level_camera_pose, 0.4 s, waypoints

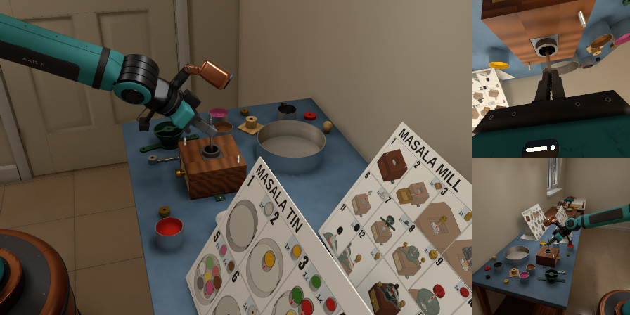R -57 599 949, 65 71 27, -37 -1 93, 6. Camera 747, 0 58 81, 100 -1 0
R486650487565571527463499593006

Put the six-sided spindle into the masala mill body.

R486652487565571527463499593000
